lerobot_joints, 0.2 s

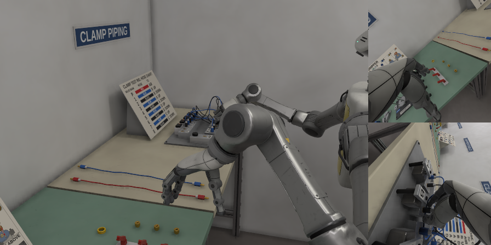R joints 27 49 3 78 -97 63 82, 719 -413 917, 70 -10 -70, 21 97 8, 13, tips 15 30 134, 17 71 135, 7 47 80, -11 44 71. L joints -12 70 48 135 81 -96 27, 403 528 1052, 0 0 -100, -100 0 0, 104, tips 9 10 133, 25 -112 135, 7 -113 135, -11 -113 131. Torso joints 650. Base. Camera 120 1146 1469, 43 -85 -32, -89 -45 -1
{"right_j1.pos": 26.9, "right_j2.pos": 48.8, "right_j3.pos": 3.1, "right_j4.pos": 78.1, "right_j5.pos": -96.6, "right_j6.pos": 63.5, "right_j7.pos": 82.4, "right_grip.pos": 13, "right_thumb_x.pos": 15.1, "right_thumb_y.pos": 29.8, "right_thumb_z.pos": 134.3, "right_index_x.pos": 16.6, "right_index_y.pos": 71.0, "right_index_z.pos": 135.0, "right_middle_x.pos": 6.6, "right_middle_y.pos": 47.1, "right_middle_z.pos": 79.9, "right_ring_x.pos": -10.6, "right_ring_y.pos": 43.7, "right_ring_z.pos": 71.3, "left_j1.pos": -12.3, "left_j2.pos": 70.1, "left_j3.pos": 47.8, "left_j4.pos": 134.9, "left_j5.pos": 81.1, "left_j6.pos": -96.1, "left_j7.pos": 26.9, "left_grip.pos": 100, "left_thumb_x.pos": 8.8, "left_thumb_y.pos": 9.9, "left_thumb_z.pos": 133.1, "left_index_x.pos": 24.9, "left_index_y.pos": -112.4, "left_index_z.pos": 134.9, "left_middle_x.pos": 6.5, "left_middle_y.pos": -112.6, "left_middle_z.pos": 135.3, "left_ring_x.pos": -11.3, "left_ring_y.pos": -113.2, "left_ring_z.pos": 131.3, "t1.pos": 649.8, "forward.pos": 0.0, "left.pos": 0.0, "turn_left.pos": 0.0}

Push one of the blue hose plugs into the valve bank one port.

{"right_j1.pos": 26.5, "right_j2.pos": 49.3, "right_j3.pos": 3.3, "right_j4.pos": 79.5, "right_j5.pos": -96.6, "right_j6.pos": 63.7, "right_j7.pos": 83.6, "right_grip.pos": 12, "right_thumb_x.pos": 15.1, "right_thumb_y.pos": 30.7, "right_thumb_z.pos": 134.4, "right_index_x.pos": 16.5, "right_index_y.pos": 71.0, "right_index_z.pos": 135.1, "right_middle_x.pos": 6.3, "right_middle_y.pos": 47.3, "right_middle_z.pos": 79.4, "right_ring_x.pos": -10.6, "right_ring_y.pos": 43.7, "right_ring_z.pos": 71.5, "left_j1.pos": -12.3, "left_j2.pos": 70.1, "left_j3.pos": 47.9, "left_j4.pos": 134.9, "left_j5.pos": 81.1, "left_j6.pos": -96.1, "left_j7.pos": 26.9, "left_grip.pos": 100, "left_thumb_x.pos": 8.8, "left_thumb_y.pos": 9.9, "left_thumb_z.pos": 133.1, "left_index_x.pos": 24.9, "left_index_y.pos": -112.5, "left_index_z.pos": 134.9, "left_middle_x.pos": 6.5, "left_middle_y.pos": -112.6, "left_middle_z.pos": 135.3, "left_ring_x.pos": -11.3, "left_ring_y.pos": -113.2, "left_ring_z.pos": 131.3, "t1.pos": 649.9, "forward.pos": 0.0, "left.pos": 0.0, "turn_left.pos": 0.0}
